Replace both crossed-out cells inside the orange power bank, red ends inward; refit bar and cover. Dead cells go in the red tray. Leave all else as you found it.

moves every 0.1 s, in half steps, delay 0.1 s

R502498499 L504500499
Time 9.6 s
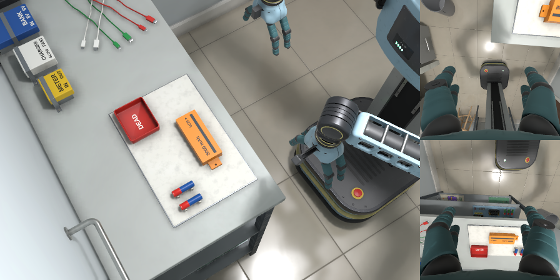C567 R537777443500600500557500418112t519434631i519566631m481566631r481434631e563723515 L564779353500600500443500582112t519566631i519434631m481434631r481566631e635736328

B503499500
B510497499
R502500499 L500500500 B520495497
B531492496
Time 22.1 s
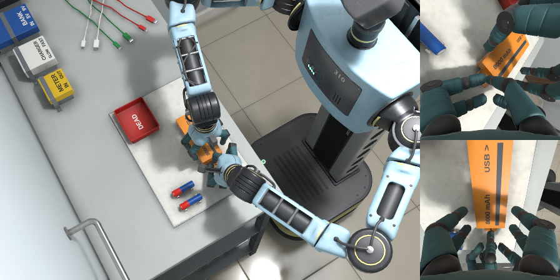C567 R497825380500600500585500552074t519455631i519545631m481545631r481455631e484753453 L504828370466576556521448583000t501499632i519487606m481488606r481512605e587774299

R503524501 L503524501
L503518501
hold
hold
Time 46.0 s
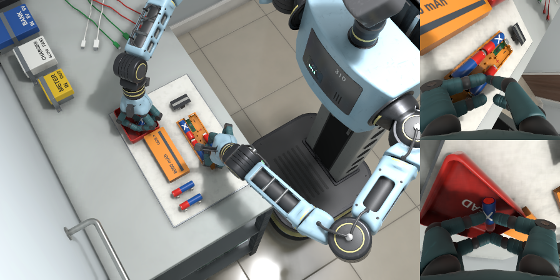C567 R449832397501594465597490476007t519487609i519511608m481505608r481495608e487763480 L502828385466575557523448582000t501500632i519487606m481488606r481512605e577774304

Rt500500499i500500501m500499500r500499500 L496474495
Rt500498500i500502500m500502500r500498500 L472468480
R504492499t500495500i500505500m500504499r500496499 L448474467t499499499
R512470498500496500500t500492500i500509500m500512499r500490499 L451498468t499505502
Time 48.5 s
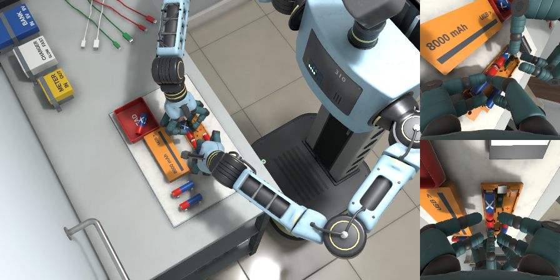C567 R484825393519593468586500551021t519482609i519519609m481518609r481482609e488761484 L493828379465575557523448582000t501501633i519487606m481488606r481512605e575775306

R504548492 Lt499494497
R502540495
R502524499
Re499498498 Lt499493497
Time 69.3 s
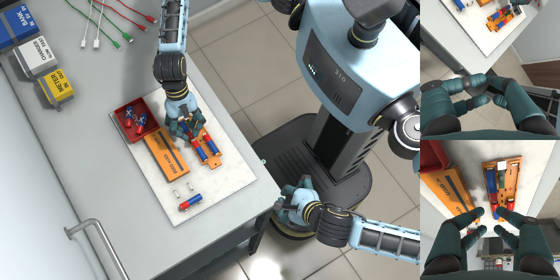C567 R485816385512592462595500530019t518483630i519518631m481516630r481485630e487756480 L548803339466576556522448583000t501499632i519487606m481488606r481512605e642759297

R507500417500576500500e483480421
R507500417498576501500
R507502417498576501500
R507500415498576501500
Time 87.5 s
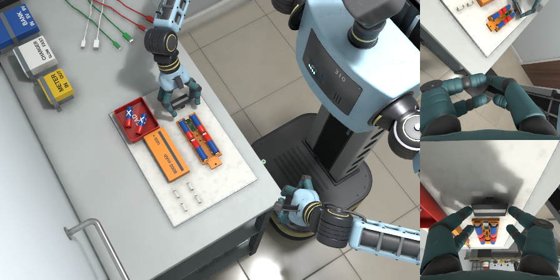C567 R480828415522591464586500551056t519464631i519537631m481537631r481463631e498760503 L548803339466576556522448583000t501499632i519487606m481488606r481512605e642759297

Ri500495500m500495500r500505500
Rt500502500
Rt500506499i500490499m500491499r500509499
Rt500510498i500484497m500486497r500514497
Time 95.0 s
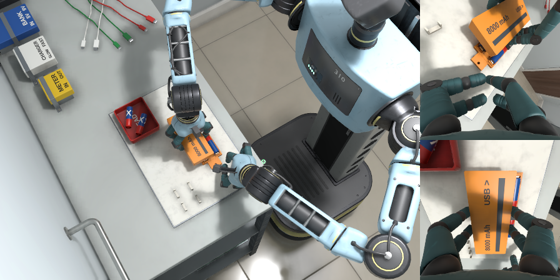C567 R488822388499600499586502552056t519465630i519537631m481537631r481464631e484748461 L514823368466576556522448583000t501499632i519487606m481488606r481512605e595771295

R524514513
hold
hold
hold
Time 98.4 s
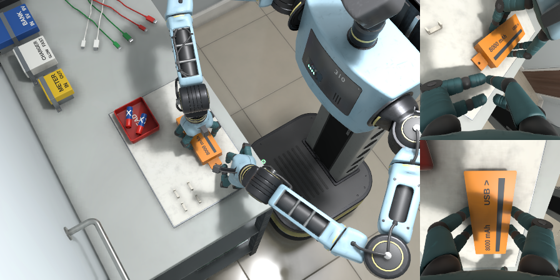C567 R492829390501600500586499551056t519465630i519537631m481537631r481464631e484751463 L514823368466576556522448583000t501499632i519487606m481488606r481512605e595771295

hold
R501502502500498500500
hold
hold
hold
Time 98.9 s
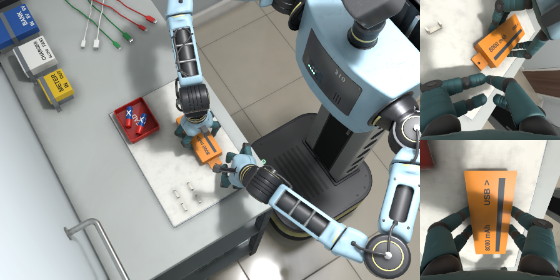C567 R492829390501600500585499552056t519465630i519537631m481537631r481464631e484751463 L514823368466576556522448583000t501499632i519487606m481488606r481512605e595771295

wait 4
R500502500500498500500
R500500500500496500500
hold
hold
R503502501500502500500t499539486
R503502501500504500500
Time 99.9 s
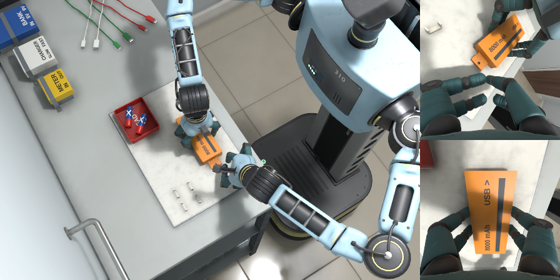C567 R491829390501600500585499553056t519465630i519537631m481537631r481464631e484751463 L514823368466576556522448583000t501499632i519487606m481488606r481512605e595771295

R503502503500504500500
R505500502500504500500t500540485i500441465m500441465
R505500502500504500500
R503500501500502500500r500558466
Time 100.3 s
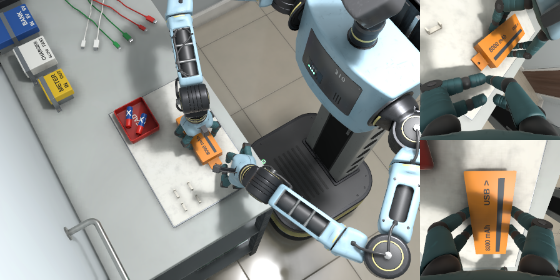C567 R492829390501600500586499551056t518465630i519537631m481537631r481464631e484751463 L514823368466576556522448583000t501499632i519487606m481488606r481512605e595771295

R501502502500498500500
hold
hold
hold
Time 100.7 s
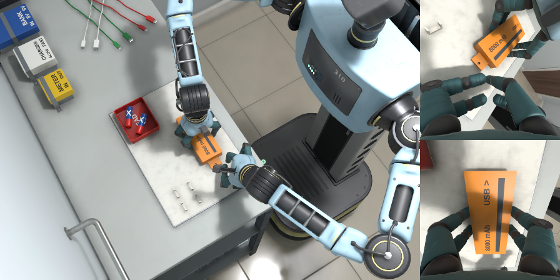C567 R492829390501600500586499552056t518465630i519537631m481537631r481464631e484751463 L514823368466576556522448583000t501499632i519487606m481488606r481512605e595771295

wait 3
R500502500500496500500
R498502501500494500500
R500500500500498500500
R501500502500502500500
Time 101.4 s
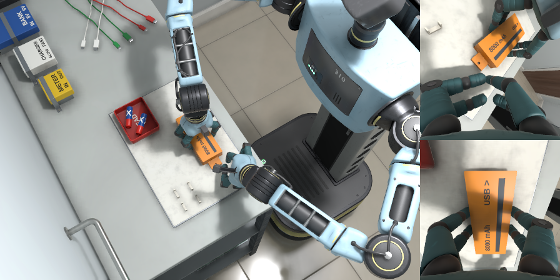C567 R491829390501600500585499553056t518465630i519537631m481537631r481464631e484751463 L514823368466576556522448583000t501499632i519487606m481488606r481512605e595771295

R503500501500506500500
R503502503500506500500
R504502501
R503500501500500500500
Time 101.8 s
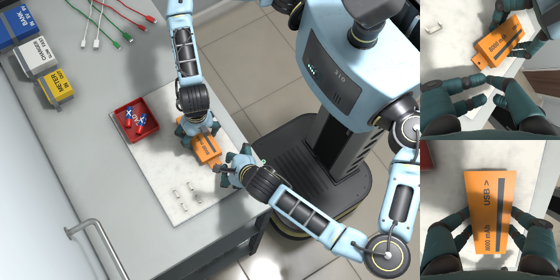C567 R492829390501600500586499551056t518465630i519537631m481537631r481464631e484751463 L514823368466576556522448583000t501499632i519487606m481488606r481512605e595771295

R502500499500496500500
R499502498500492500500
hold
hold
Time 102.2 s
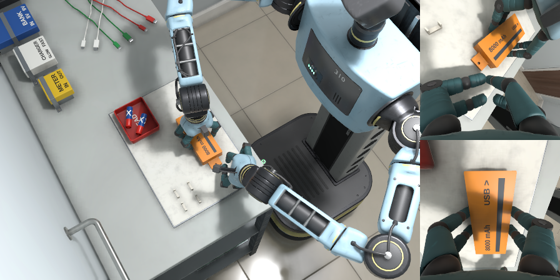C567 R491829390501600500585499553056t518465630i519537631m481537631r481464631e484751463 L514823368466576556522448583000t501499632i519487606m481488606r481512605e595771295

R502500499500500500500
R504500501500504500500
R505500502500506500500
R506502504500506500500
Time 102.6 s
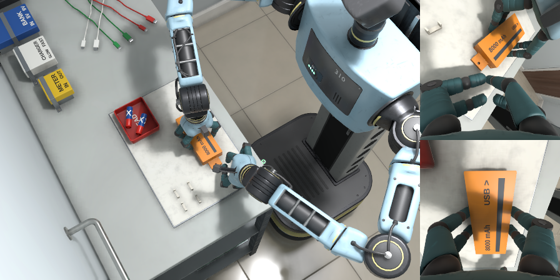C567 R492829390501600500586499552056t518465630i519537631m481537631r481464631e484751463 L514823368466576556522448583000t501499632i519487606m481488606r481512605e595771295

hold
R503500503500500500500
R501500502500496500500
R498502501500494500500
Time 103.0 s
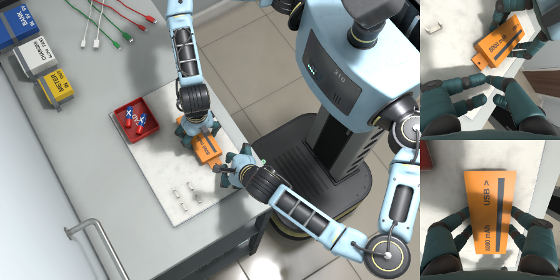C567 R492829390501600500586499551056t518465630i519537631m481537631r481464631e484751463 L514823368466576556522448583000t501499632i519487606m481488606r481512605e595771295

R500502500
R502502499500500500500
hold
hold
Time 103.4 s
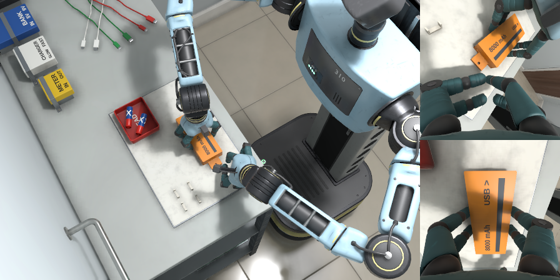C567 R492829390501600500585499552056t518465630i519537631m481537631r481464631e484752463 L514823368466576556522448583000t501499632i519487606m481488606r481512605e595771295

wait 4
R501502502
hold
R501500504500502500500e501492502
R501500504500504500500
hold
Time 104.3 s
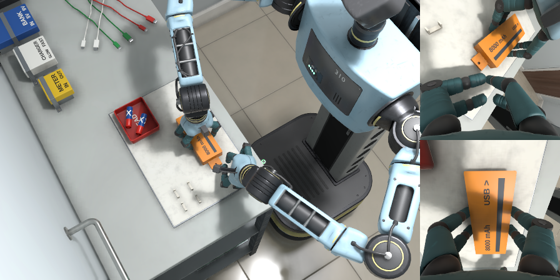C567 R492829390501600500586499551056t518465630i519537631m481537631r481464631e484751463 L514823368466576556522448583000t501499632i519487606m481488606r481512605e595771295

R500500500
R499502498500498500500
R499502496500494500500
hold
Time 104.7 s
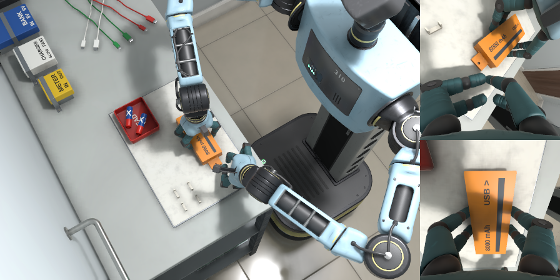C567 R491829390501600500586499551056t518465630i519537631m481537631r481464631e484751463 L514823368466576556522448583000t501499632i519487606m481488606r481512605e595771295

R499500498500494500500
R502500499500498500500
R504500501500502500500
R505500502500506500500
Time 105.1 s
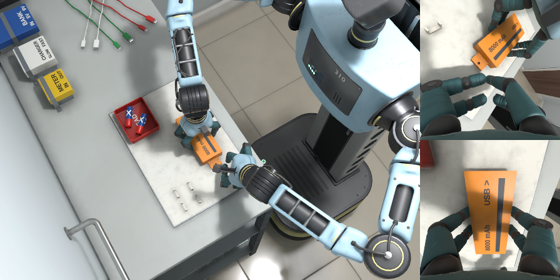C567 R491829390501600500585499553056t518465630i519537631m481537631r481464631e484751463 L514823368466576556522448583000t501499632i519487606m481488606r481512605e595771295

R508500504500506500500
hold
hold
R501502502500498500500
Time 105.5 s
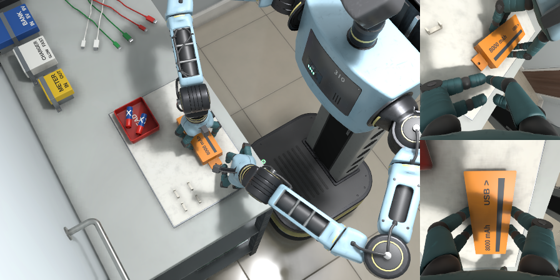C567 R492829390501600500586499551056t518464630i519537631m481537631r481464631e484751463 L514823368466576556522448583000t501499632i519487606m481488606r481512605e595771295

R498502501500494500500
R498500501500492500500
R498502501
R498502501500498500500
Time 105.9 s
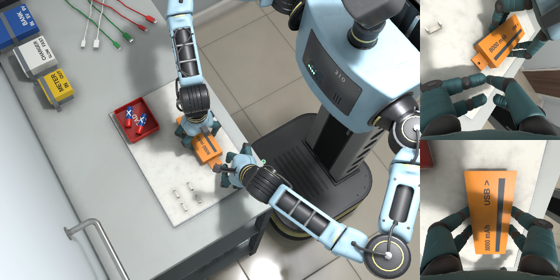C567 R492829390501600500585499553056t518465630i519537631m481537631r481464631e484751463 L514823368466576556522448583000t501499632i519487606m481488606r481512605e595771295

R500502500500502500500
hold
hold
hold
hold
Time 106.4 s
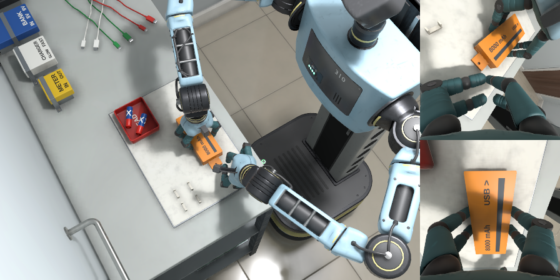C567 R492829390501600500585499552056t518465630i519537631m481537631r481464631e484751463 L514823368466576556522448583000t501499632i519487606m481488606r481512605e595771295

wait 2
R501502504500502500500
R501500504500504500500
hold
R501500502500504500500
R500500500500500500500
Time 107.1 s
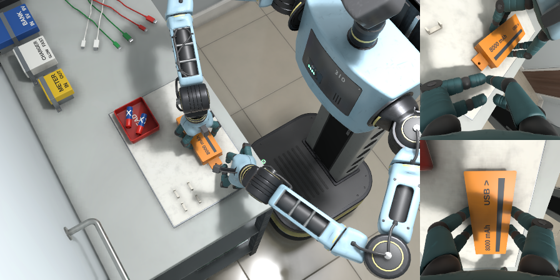C567 R492829390501600500586499551056t518465630i519537631m481537631r481464631e484751463 L514823368466576556522448583000t501499632i519487606m481488606r481512605e595771295

R497502499500496500500
R497502497500492500500
hold
R499500496
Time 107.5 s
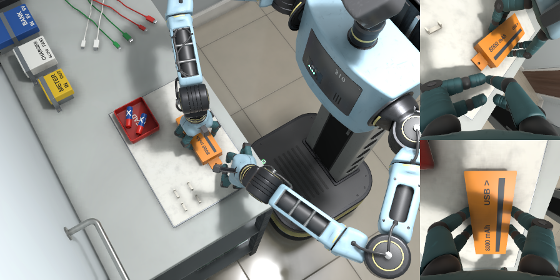C567 R491829390501600500585499553056t518465630i519537631m481537631r481464631e484751463 L514823368466576556522448583000t501499632i519487606m481488606r481512605e595771295

R501500497500500500500t500539486i499441465m499441465r499557466
R506500500498504501500
R509500501498508501500
hold
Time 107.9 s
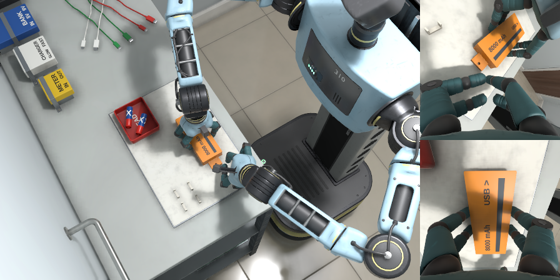C567 R492829390501600499586500552056t519464630i519537631m481537631r481464631e484751463 L514823368466576556522448583000t501499632i519487606m481488606r481512605e595771295

R507500502500504500500
R505502502500500500500t500540486i499441464m499441464r499558465
R503502501500496500500
R501500502500494500500
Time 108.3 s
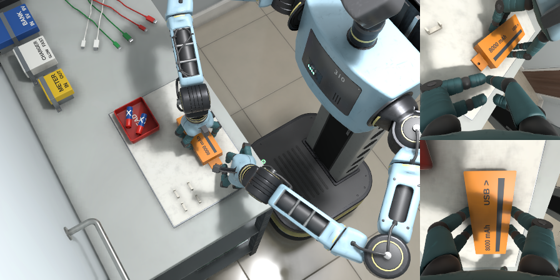C567 R492829390501600499586500551056t519464630i519537631m481537631r481464631e484751463 L514823368466576556522448583000t501499632i519487606m481488606r481512605e595771295

R499500503500492500500
R499500503500496500500
R499502503500500500500
R501502502500502500500
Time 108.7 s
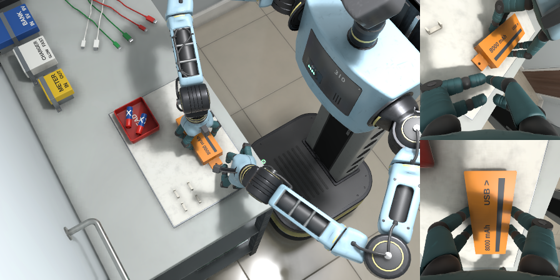C567 R492829390501600500585499553056t519464630i519537631m481537631r481464631e484751463 L514823368466576556522448583000t501499632i519487606m481488606r481512605e595771295

R500502500500502500500
R500502500500502500500
hold
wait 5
R503510501
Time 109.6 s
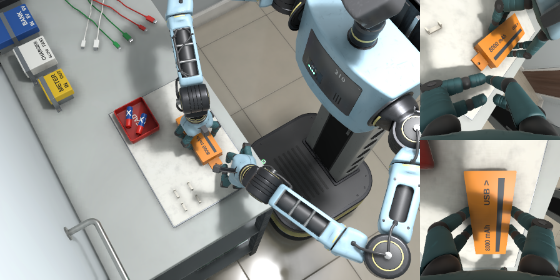C567 R492829390501600500585499552056t519464630i519537631m481537631r481464631e484751463 L514823368466576556522448583000t501499632i519487606m481488606r481512605e595771295

R503516501
R503522501
R501526502
Rt500541484i500441466m500441466r500558466
hold
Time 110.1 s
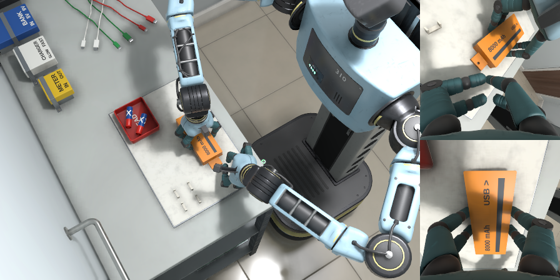C567 R492830390501600499585500552056t519464630i519537631m481537631r481464631e484752463 L514823368466576556522449583000t501499632i519487606m481488606r481512605e595771295

R501514502
R501502502
R501496502
R501492502e501490502
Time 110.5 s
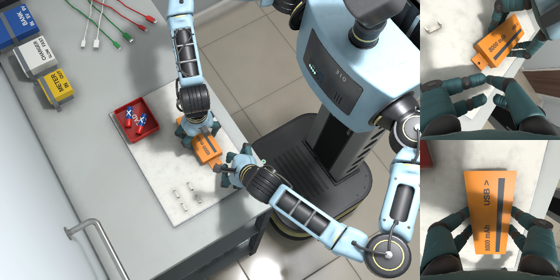C567 R492829390501600500585499552056t519465630i519537631m481537631r481464631e484752463 L514823368466576556522448583000t501499632i519487606m481488606r481512605e595771295

hold
R503492501
hold
hold
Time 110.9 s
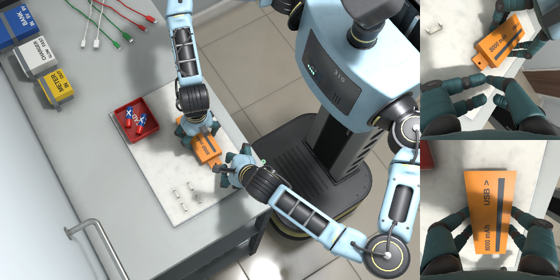C567 R492829390501600500585499552056t519464630i519537631m481537631r481464631e484751463 L514823368466576556522448583000t501499632i519487606m481488606r481512605e595771295

hold
hold
R501502502
R503508501
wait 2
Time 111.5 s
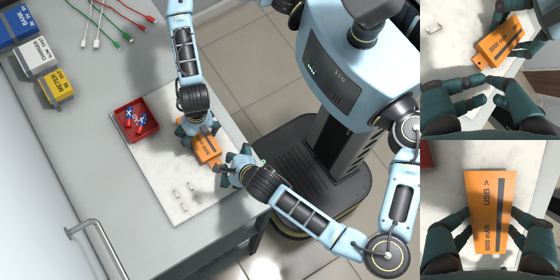C567 R492829390501600500585499552056t519464630i519537631m481537631r481464631e484751463 L514823368466576556522448583000t501499632i519487606m481488606r481512605e595771295

hold
Rt500532490i500451479m500451479r500548479 L517480488
R502500499t500511498i500481497m500481497r500518497 L536458475
Rt500499500i500501500m500501500r500499500 L553436463
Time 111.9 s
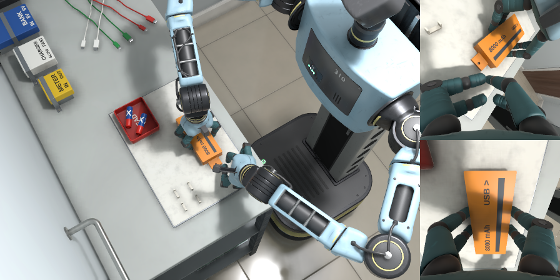C567 R492829390501600499585499552057t519464630i519537631m481537631r481464631e484751463 L515822368466576556522448583000t501499632i519487606m481488606r481512605e598770294

R503496501t500497500i500503500m500503500r500497500 L561426458
R503474501t500495500i500504500m500504500r500495500 L565422454
R503446503t500483501i500516500m500516500r500483500 L563426455
R508418512i500514500m500514500 L553438465
